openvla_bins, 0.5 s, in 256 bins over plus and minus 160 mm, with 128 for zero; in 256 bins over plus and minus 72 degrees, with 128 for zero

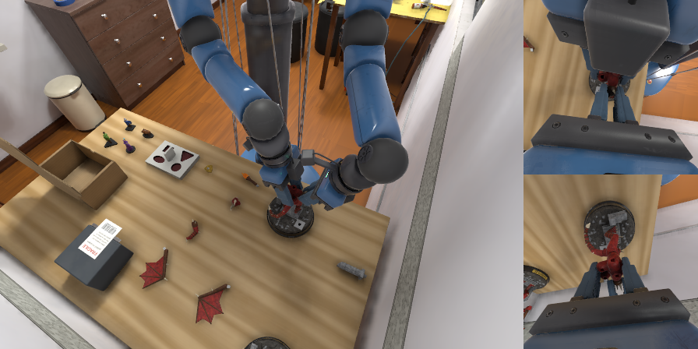R 74 45 627, 32 66 68, 51 -73 46, 40. L 111 51 612, -39 33 86, 48 -73 49, 15. Base. Camera 687, -4 -56 -83

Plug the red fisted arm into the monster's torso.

128 128 128 128 128 128 157 129 128 128 128 128 128 82 128 128 128
